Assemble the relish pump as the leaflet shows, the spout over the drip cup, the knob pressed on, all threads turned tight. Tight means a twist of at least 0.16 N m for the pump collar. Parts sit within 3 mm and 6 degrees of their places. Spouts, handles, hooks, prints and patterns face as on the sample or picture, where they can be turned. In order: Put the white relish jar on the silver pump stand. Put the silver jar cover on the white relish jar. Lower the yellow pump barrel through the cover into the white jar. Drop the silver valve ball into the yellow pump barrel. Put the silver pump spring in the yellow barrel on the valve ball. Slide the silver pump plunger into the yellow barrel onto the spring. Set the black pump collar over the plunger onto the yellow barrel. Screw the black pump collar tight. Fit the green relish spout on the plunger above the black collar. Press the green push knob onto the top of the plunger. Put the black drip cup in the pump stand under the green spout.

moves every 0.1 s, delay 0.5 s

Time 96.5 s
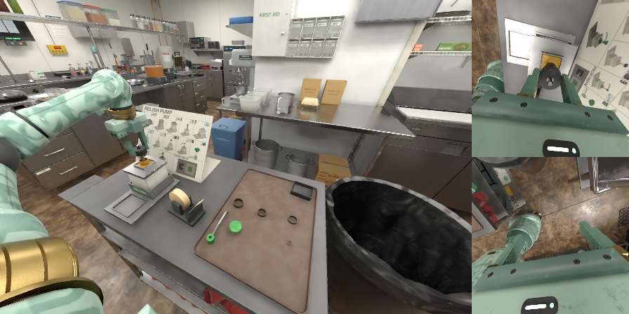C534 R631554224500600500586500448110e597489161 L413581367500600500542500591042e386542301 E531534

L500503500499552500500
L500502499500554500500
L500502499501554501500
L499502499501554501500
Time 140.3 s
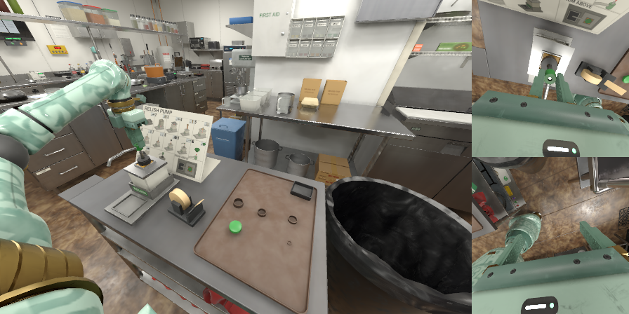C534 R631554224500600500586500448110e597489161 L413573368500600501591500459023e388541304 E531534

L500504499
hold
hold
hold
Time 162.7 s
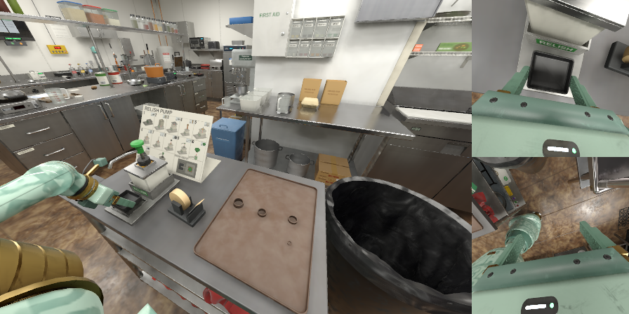C534 R631554224500600500586500448110e597489161 L400614341520588543591500458079e372564247 E531534

L500505501
L500505500
L500504500
L500504500
L500505500
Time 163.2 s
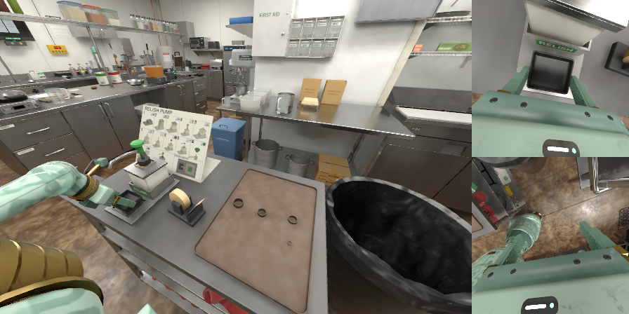C534 R631554224500600500586500448110e597489161 L401615341520588543591500458079e372564248 E531534

L500504500
hold
hold
L500500499500500500515
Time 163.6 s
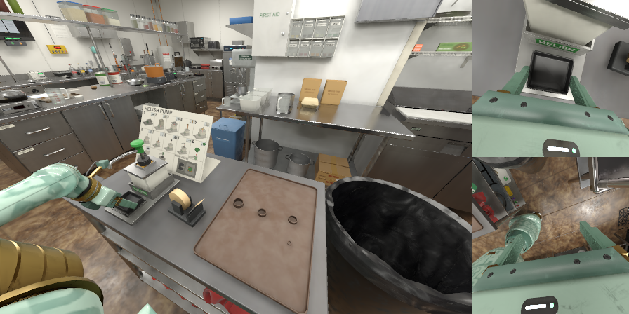C534 R631554224500600500586500448110e597489161 L401617341520588543591500458079e373564248 E531534

hold
hold
L500500500
L498494497e501502497
L495482489498500501500e499493492
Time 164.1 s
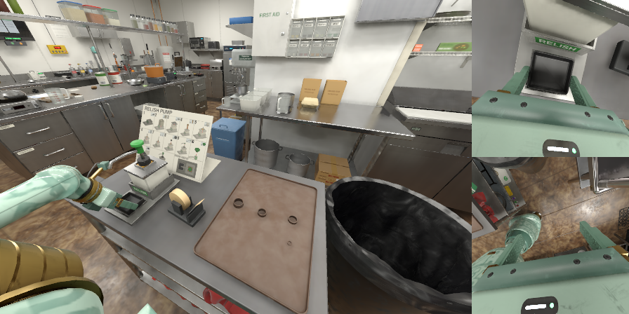C534 R631554224500600500586500448110e597489161 L401618341520588543591500458079e373564248 E531534

L490471479495500502500e497484487
Re500500500 L485465469492500504500e497473483
L482463464490500505500e498467483
L483462462488500506500e499464483
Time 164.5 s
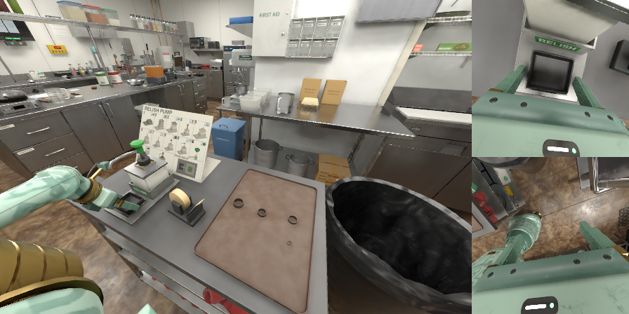C534 R631554224500600500586500448110e597489161 L401618341520588542591500458094e373564248 E531534

L486465467489500505500e500467486
L489471475492500503500e501473489
L493481485495501501500e501483493
L496492493
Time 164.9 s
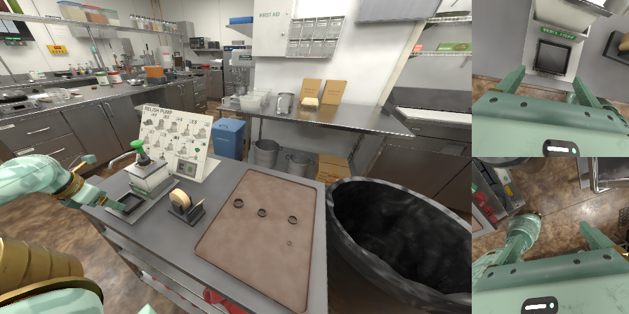C534 R631554224500600500586500448110e597489161 L395604329515593533591500458094e372555240 E531534

L499498498
hold
hold
hold
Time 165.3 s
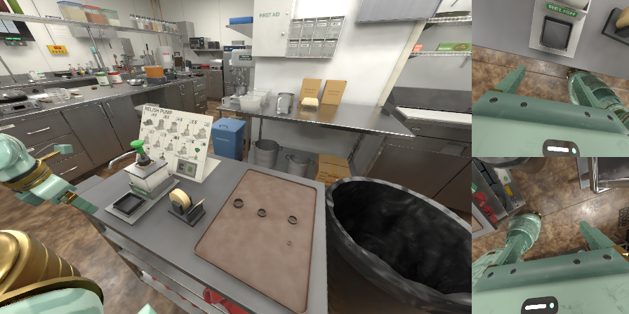C534 R631554224500600500586500448110e597489161 L390592319511597523591500458094e372544235 E531534

hold
hold
hold
hold
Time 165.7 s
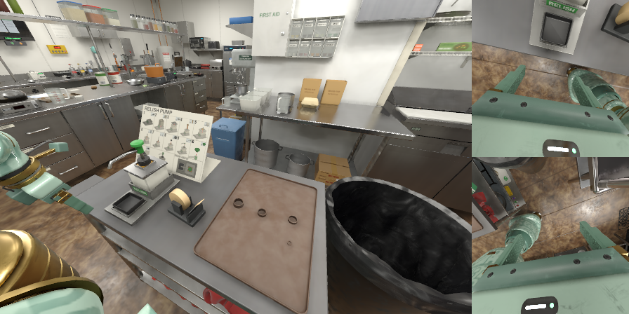C534 R631554224500600500586500448110e597489161 L390592318511597522591500458094e372544235 E531534

hold
hold
hold
hold
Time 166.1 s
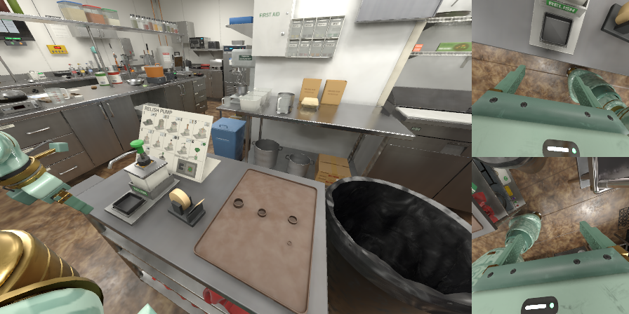C534 R631554224500600500586500448110e597489161 L390592318511597522591500458094e372544235 E531534

hold
hold
hold
hold
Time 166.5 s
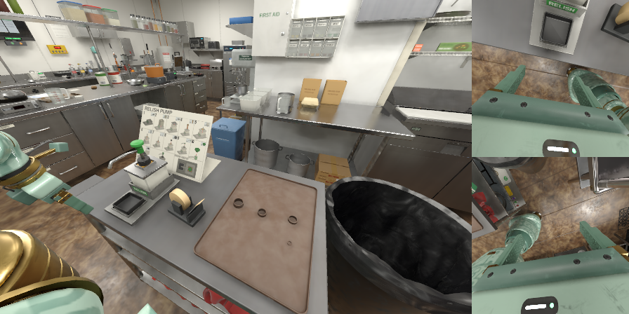C534 R631554224500600500586500448110e597489161 L390592318511597522591500458094e372544235 E531534

done
